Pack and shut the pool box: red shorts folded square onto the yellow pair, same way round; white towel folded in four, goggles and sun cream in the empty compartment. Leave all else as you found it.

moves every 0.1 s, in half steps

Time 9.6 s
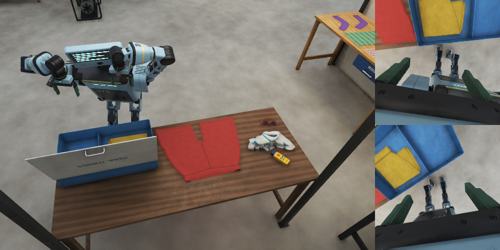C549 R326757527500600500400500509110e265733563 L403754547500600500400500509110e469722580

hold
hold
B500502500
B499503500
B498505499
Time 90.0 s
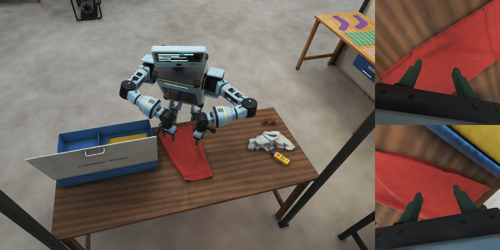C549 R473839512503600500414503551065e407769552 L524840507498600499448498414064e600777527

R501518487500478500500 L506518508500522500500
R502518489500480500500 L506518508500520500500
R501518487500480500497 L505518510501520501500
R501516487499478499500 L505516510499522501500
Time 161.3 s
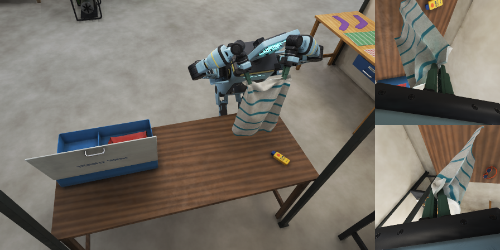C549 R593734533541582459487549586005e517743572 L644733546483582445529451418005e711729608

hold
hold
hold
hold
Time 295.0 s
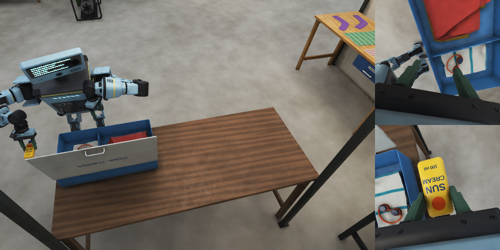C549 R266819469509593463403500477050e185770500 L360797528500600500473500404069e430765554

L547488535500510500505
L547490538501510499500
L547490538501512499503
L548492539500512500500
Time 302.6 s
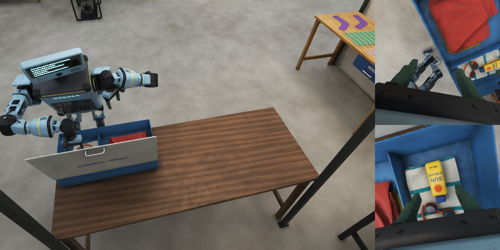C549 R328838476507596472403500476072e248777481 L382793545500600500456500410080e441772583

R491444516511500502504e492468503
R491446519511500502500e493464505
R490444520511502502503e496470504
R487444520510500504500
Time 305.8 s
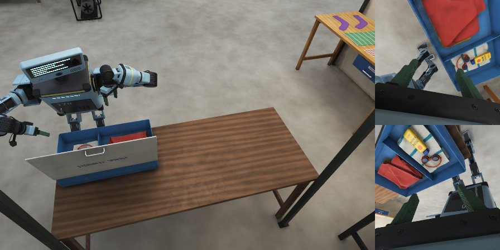C549 R295787473533583544406522527083e215770485 L380784543493600494456491410080e440769581

R481496458524520489500 L497484494496500504500
R483496460525520488496 L497484494496500504500
R484496458525522488500 L496484496497500503500
R484498458525522490500 L496484496497500503500
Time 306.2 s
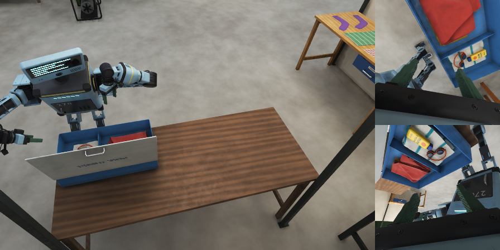C549 R291786464548570553414523546079e212774485 L379780542490599491457488411080e440768579

R486496460525522490500 L496484496497500503500
R488496459524522489495 L496484496497500503500
R487496458524522489500 L496484496496500504500
R487498458524522489500 L494484495496500504500
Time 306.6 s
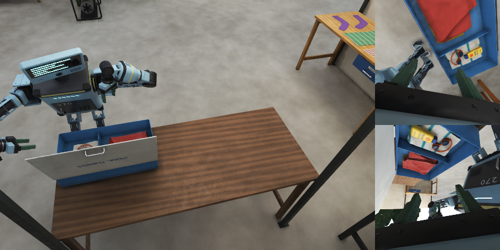C549 R288785455561556556425519563074e211778484 L378777541487599488457484411080e439767579

R488498459524522489500 L497484494497500503500
R490498458524522489496 L497484494497500503500
R493498458524522489500 L496484496497500503500
R495496458524520489500 L496484496497500503500
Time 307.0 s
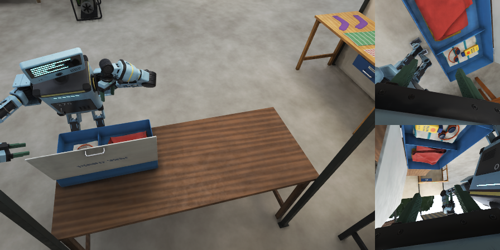C549 R286784446574541553438512577070e212782484 L377773540485598487457481411080e439766577

R498496455524522489500 L496484496497500503500
R501496455524522489496 L495484493496500504500
R505496453525522488500 L495484493496500504500
R509496454525522488500 L496484496497500503500
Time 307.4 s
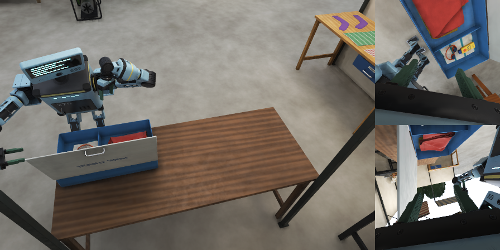C549 R286783436585524546452502588066e215785483 L376769538482597484458478412080e438765576

R515496451524522489500 L496484496497500503500e497490500
R521496451524522489496 L496484496497500503500
R525494449524522489500 L496484496496500504500
R529494448524522489500 L496484496
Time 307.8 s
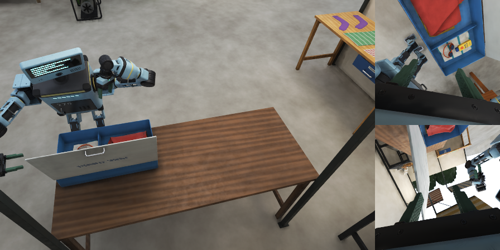C549 R291782425593510535466488593062e223787481 L375766538480596482458475413080e438763576

R532494448524522489500 L497484494497500503500
R533496449522520491500 L497486494497500503500
R523498467514514494500 L497490497
R511498488 L500496500499500501500
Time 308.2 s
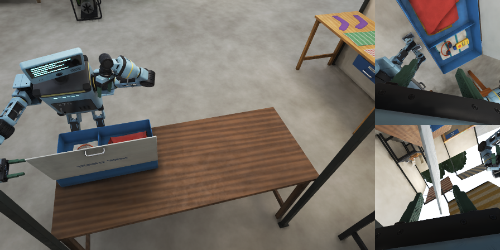C549 R297782417597500524476477595062e235786480 L375763537479596480459473413080e437762575

R498500496
R499498499500500500500
hold
hold
hold
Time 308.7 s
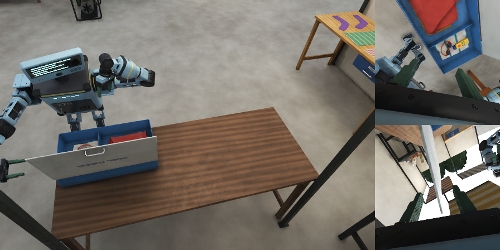C549 R296781417597500524477477595062e236785480 L374763537478596480459473413080e437762575

R514502499500500500496
R530504500503500500500
R537504501503500500496e548490504
R534504501501500501500e520498502
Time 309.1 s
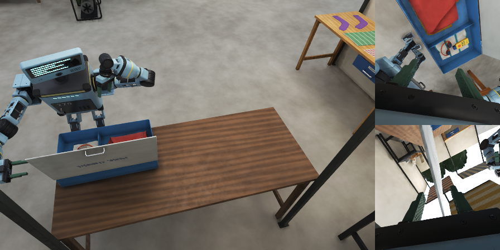C549 R301782417597500524477476594054e242784480 L374763537478596480459473413080e437762575

R534502504501500501496e500508500
R530504503e503508500
R533500506501500499496e500506497
R534500507500500500500e490510499
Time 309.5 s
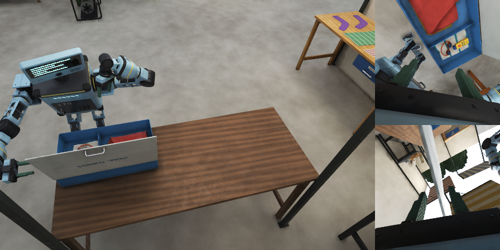C549 R309783418597500524476475594046e242786480 L374763537478596480459473413080e437762575

R531500507500500500496 L500500500
R530502506
R520500505500500500496
hold
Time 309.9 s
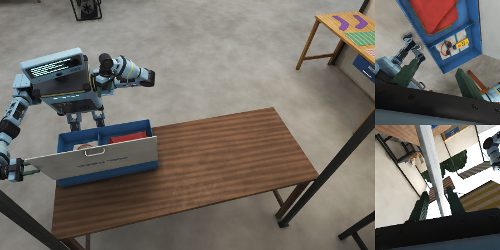C549 R315782419597500524476475594038e242787480 L374763537478596480459473413080e437762575

R499500499500500500496
hold
R501498501500500500497
hold
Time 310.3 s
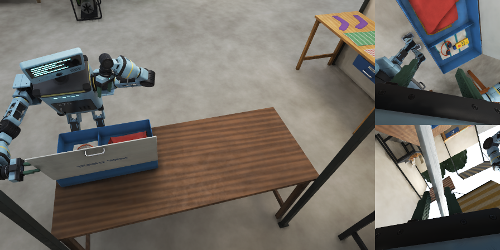C549 R315782419597500524476475594031e242787480 L374763537478596480459473413080e437762575

hold
R500500500500500500496
hold
R500500500500500500496
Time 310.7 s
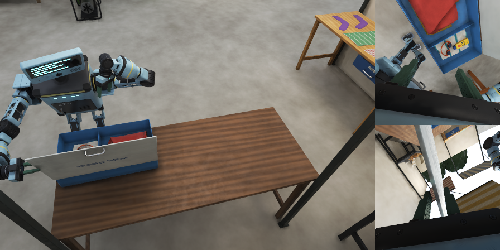C549 R315782419597500524476475594027e242787480 L374763537478596480459473413080e437762575

hold
R500500500500500500496
hold
R500500500500500500496
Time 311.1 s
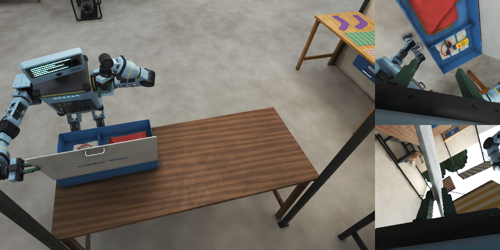C549 R315782419597500524477475594019e242787480 L374763537478596480459473413080e437762575

hold
hold
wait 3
R499500504497500500500
R498498511494500500500
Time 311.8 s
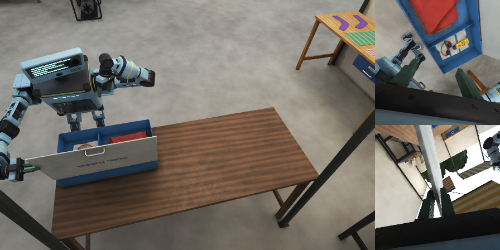C549 R315782419597500524476476594015e240788480 L374763537478596480459473413080e437762575

R495496517491500498500
R492494523490500496500
R491494527487500496500
R491494530487500496500
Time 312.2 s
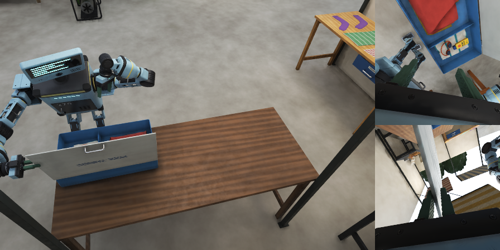C549 R313781424597500524476483596015e228791481 L374763537478596480459473413080e437762575

R493494531487500496500
R493496531487500496500
R491496530487500496500
R491498530486500498500
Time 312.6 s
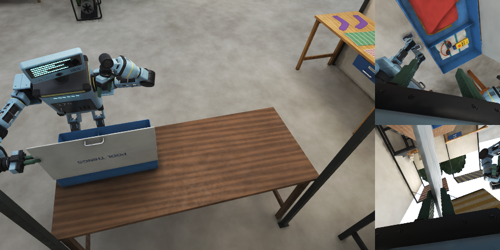C549 R312780431597500524476493597015e219794483 L374763537478596480459473413080e437762575

R491498530484500496500
R491498530487498496500
R491500533487498496500
R493500534484500496500
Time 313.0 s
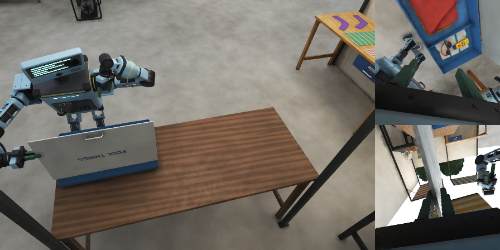C549 R310780437597500524476504597015e211797485 L374763537478596480459473413080e437762575

R490504537483500495500
R489504539483500495500
R489506539483500495500
R490506540481498497500
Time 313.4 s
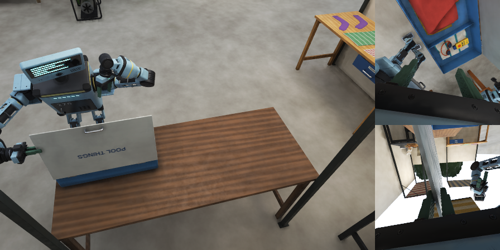C549 R308781445597500524477518596015e204800488 L374763537478596480459473413080e437762575

R492508539481498497500e469506515
R492508539483500495500
R490512537483500495500
R490512537483500495500
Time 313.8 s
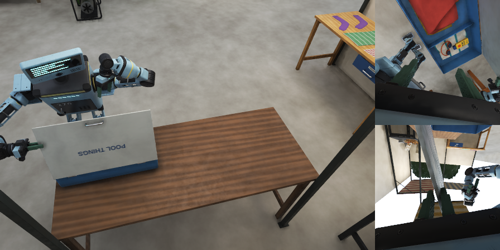C549 R306783454597500524477531592015e197802492 L374763537478596480459473413080e437762575

R490512537481500497500
R490514537481500497500
R492516536483498495500
R492518536483498495500
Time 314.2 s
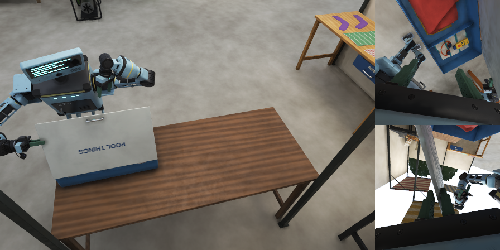C549 R304786462597500524478544587015e192806496 L374763537478596480459473413080e437762575

R490518534483500495500
R491520533483500495500
R491520533481500497500
R491522533481500497500
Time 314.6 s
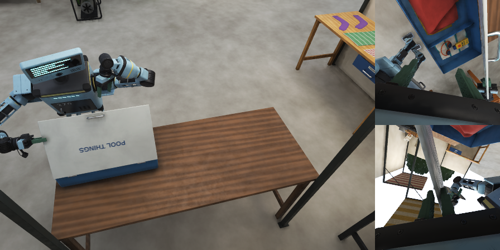C549 R302791470597500524480556580015e187809500 L374763537478596480459473413080e437762575

R493522531483500495500e480508519
R493524531483500495500
R494524527484500496500
R494520521487500496500
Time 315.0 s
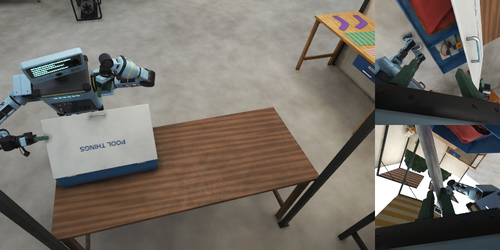C549 R300796476597500524482567572015e183811504 L374763537478596480459473413080e437762575

R496510513
hold
hold
R501500499
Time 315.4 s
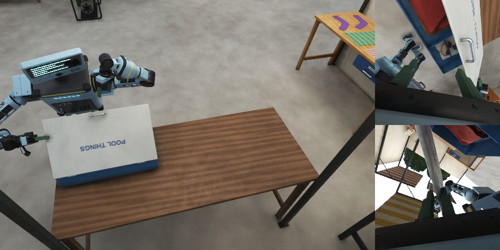C549 R300797478597500524483569570015e182812506 L374763537478596480459473413080e437762575

R500500500499500499500
R498508509493500499500
R497518519489500498500
R495524523486500495500
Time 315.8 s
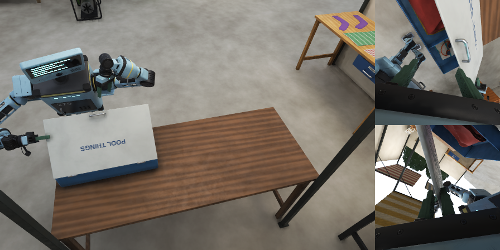C549 R299800480597500524484574566015e181813507 L374763537478596480459473413080e437762575

R494528524483500495500
R494530527483500495500
R495532526483500495500
R494532524483498495500
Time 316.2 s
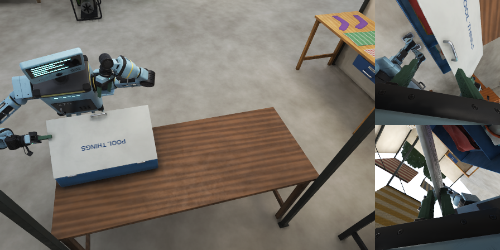C549 R298807486597500524487582555015e179817512 L374763537478596480459473413080e437762575

R495532523481500497500
R495534520481500497500
R495536520483500495500
R497534519483500495500
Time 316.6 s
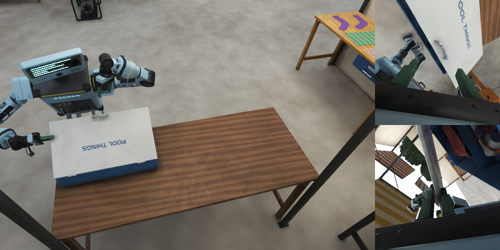C549 R297814490597500524489589544015e177821516 L374763537478596480459473413080e437762575

R497536519483500495500e495512517
R498536517483498495500
R496536516483498495500
R498536514484500496500
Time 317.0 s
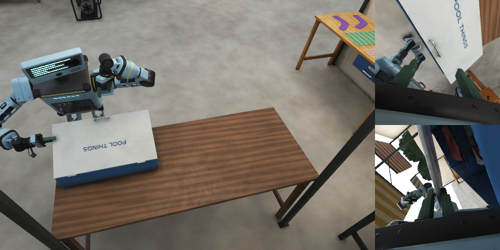C549 R296822494597500524492595531015e176824520 L374763537478596480459473413080e437762575

R498534511484500496500e502524521
R499530510484500496500e507532522
R499528510487500496500e508534524
R499528507489500498500e508532521
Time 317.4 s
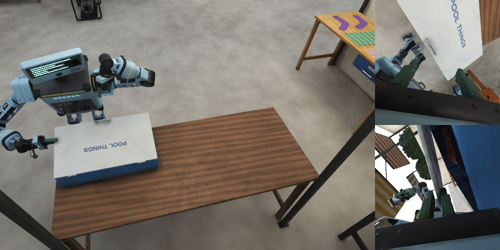C549 R295829496597500524495598521015e177831525 L374763537478596480459473413080e437762575

R499524507489500498500e508526518
R500522506491500498500e509522517
R499518504491500498500e509520517
R500518503491500498500e508520515
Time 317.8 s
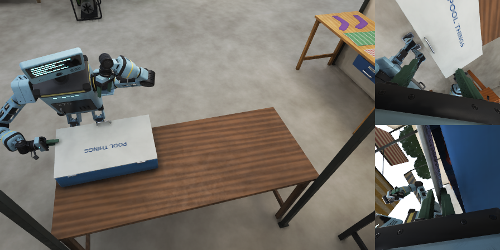C549 R295834497597500524497599513015e179836529 L374763537478596480459473413080e437762575

R500518503493500499500e509520514
R500514503493500499500e509518514
R500512503494500497500e510516512
R501512501496500499500e509516511
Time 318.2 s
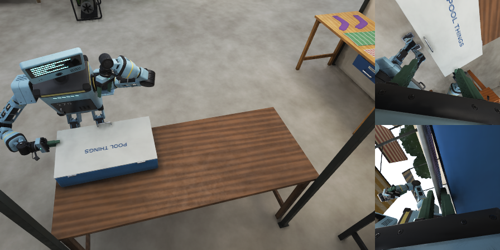C549 R295837497597500524498600508015e181840532 L374763537478596480459473413080e437762575

R501510501496500499500e509516511
Re506510505
hold
hold
hold
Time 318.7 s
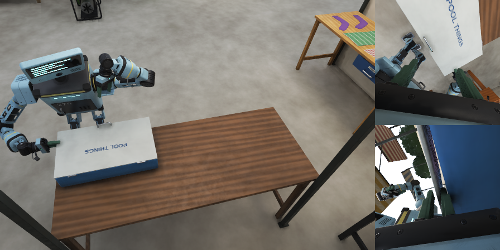C549 R295838497597500524499600507015e182842533 L374763537478596480459473413080e437762575

R496500499e502504504
R491502498e502506510
R489502498499500501500e502508513
R487500496497500500500e502508513
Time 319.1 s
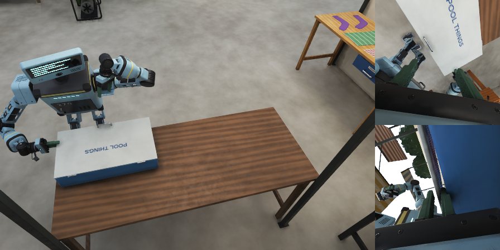C549 R294839497597500524498600506015e182843535 L374763537478596480459473413080e437762575

R487502496e502508513
R487500496e503508511
R489500498e503508511
R489500498e505508510
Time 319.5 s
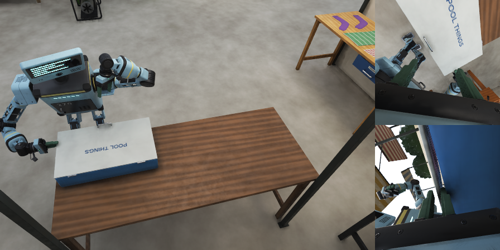C549 R292839496597500524499600506015e183845538 L374763537478596480459473413080e437762575

R489500498e502506510
R489500498e503506508
R487500496e505508510
R484500496e503506511
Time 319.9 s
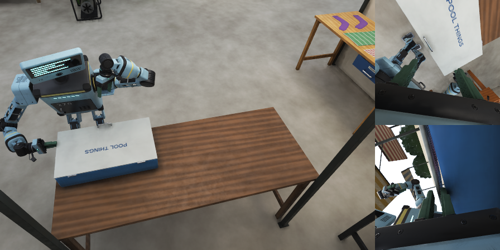C549 R290839496597500524499600506015e184847540 L374763537478596480459473413080e437762575

R483500495
R479500494500500500515
R469500493e495502512
R461500492500500500529e501510520
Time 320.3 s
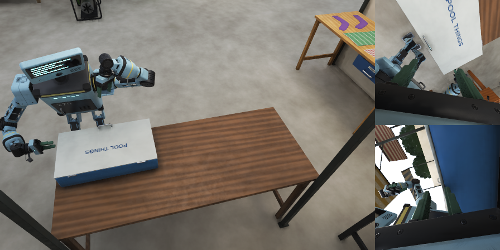C549 R284839495597500524499600505037e184847542 L374763537478596480459473413080e437762575

R459500489e505510521
R456498489501500501526e505508518
R457500490e499502513
R463500490e499502510
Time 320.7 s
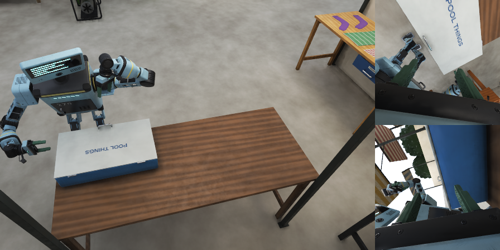C549 R274839492597500524498600506070e184849546 L374763537478596480459473413080e437762575

R476498494e503502506
Re503504503
hold
hold
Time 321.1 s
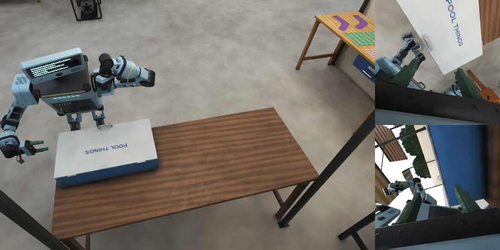C549 R273839492597500524498600506070e184849547 L374763537478596480459473413080e437762575

R489478500507500501508 L500500500500500500506
R476458500516500504516 L500500500500500500512
R472450498520500505500
R473450500520500505508 L500500500500500500506
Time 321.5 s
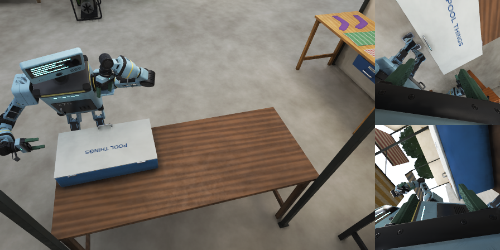C549 R268830492597500524495598517093e180845546 L374763537478596480459473413098e437762575

R472450501519500503500 L500500500
R472448501519500503508 L500500500500500500506
R472448501520500505500e469462496
R473450500520500505508e469460496 L500500500500500500506
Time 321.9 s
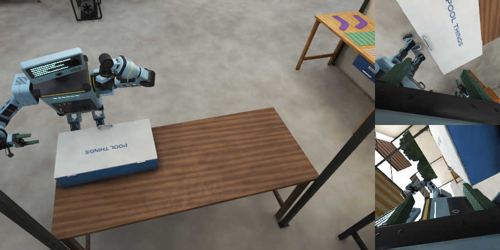C549 R261819492597501524492595532108e173838545 L374763537478596480459473413110e437762575

R473450500519500503500e473462497
R475454501519500503500
R483470501
hold
